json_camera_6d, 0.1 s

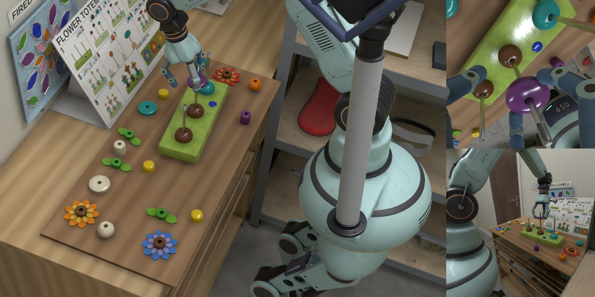R -80 -182 1776, 23 67 70, 97 -10 -23, 64, tips 0 -52 148, 32 10 145, -32 11 146. Base. Camera 1378, 8 -67 -74
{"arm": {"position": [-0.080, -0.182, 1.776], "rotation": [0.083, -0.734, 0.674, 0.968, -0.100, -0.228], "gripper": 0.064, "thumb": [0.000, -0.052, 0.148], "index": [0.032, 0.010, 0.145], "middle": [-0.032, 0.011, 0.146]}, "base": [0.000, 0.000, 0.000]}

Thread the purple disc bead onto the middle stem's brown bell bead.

{"arm": {"position": [-0.082, -0.163, 1.797], "rotation": [0.084, -0.738, 0.669, 0.940, -0.164, -0.299], "gripper": 0.049, "thumb": [0.000, -0.051, 0.147], "index": [0.021, 0.010, 0.143], "middle": [-0.021, 0.009, 0.144]}, "base": [0.000, 0.000, 0.000]}
